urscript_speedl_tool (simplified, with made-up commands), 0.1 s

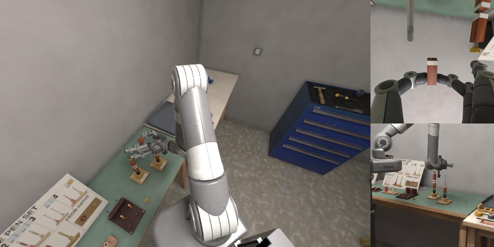R -269 681 508, -92 20 33, -33 1 -94, 15, tips 0 -21 157, 30 98 175, 0 17 159, -30 99 175. Base. Camera 1834, 0 73 69, 100 0 0

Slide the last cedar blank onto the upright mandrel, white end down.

speedl(in_tool([0.019, -0.074, -0.142, 0.26, -0.44, 0.06]), a=5)
rq_move(254)
set_thumb([0.000, 0.000, 0.000])
set_index([0.000, 0.000, 0.000])
set_middle([0.000, 0.000, 0.000])
set_ring([0.000, 0.000, 0.000])
set_base([0.000, 0.000, 0.00])
